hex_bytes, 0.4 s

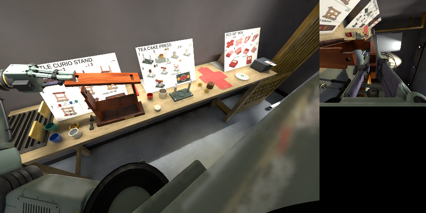R -350 243 351, 94 19 30, 20 -98 -2, 12. Base. Camera 1328, 0 76 65, 100 0 0

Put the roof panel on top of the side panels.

8227CD7E17F87FE7F8FF0800800800
